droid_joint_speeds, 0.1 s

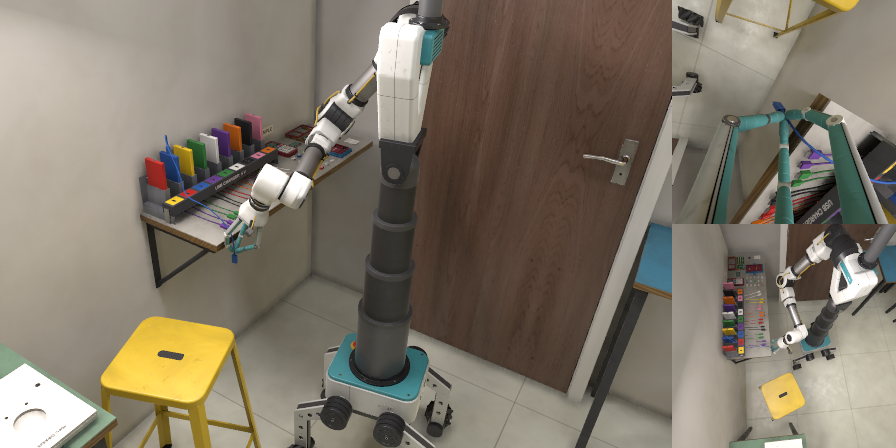R joints 40 9 -101 93 12 -87 109, 445 94 784, 44 -9 -89, 87 -18 45, 2, tips 0 -6 200, 8 4 200, -6 4 200. Torso joints 521. Base. Camera -278 1327 1737, 27 -81 -52, -94 -34 4

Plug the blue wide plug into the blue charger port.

[0.00, -0.01, 0.01, 0.03, 0.00, -0.04, 0.00, 1.00, 0.000, 0.014, 0.002, -0.011, -0.005, 0.004, 0.022, -0.009, 0.006, 0.001, 0.000, 0.000, 0.00]
